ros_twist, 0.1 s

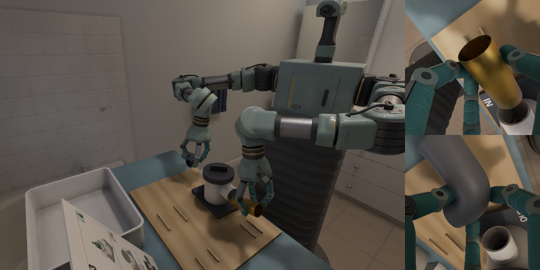R 432 -294 94, 11 -8 -99, -24 96 -11, 39, tips 0 -28 147, 23 14 145, -24 14 146. L 511 2 94, 6 21 -98, 95 -31 0, 24, tips 0 41 147, 4 -7 144, -9 -7 143. Base. Camera 1000 179 525, -73 -56 -40, -62 78 3

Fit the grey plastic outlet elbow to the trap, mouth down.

right_twist: {linear: {x: -0.020, y: -0.033, z: 0.030}, angular: {x: 0.16, y: -0.66, z: 1.77}}
right_gripper: {position: 0.024}
right_thumb: {thumb_x: 0.000, thumb_y: 0.000, thumb_z: 0.000}
right_index: {index_x: 0.013, index_y: -0.006, index_z: 0.000}
right_middle: {middle_x: 0.000, middle_y: 0.000, middle_z: 0.000}
left_twist: {linear: {x: -0.001, y: 0.004, z: 0.000}, angular: {x: 0.00, y: 0.00, z: 0.00}}
left_gripper: {position: 0.009}
left_thumb: {thumb_x: 0.000, thumb_y: 0.000, thumb_z: 0.000}
left_index: {index_x: 0.000, index_y: 0.000, index_z: 0.000}
left_middle: {middle_x: 0.000, middle_y: 0.000, middle_z: 0.000}
cmd_vel: {linear: {x: 0.000, y: 0.000}, angular: {z: 0.00}}
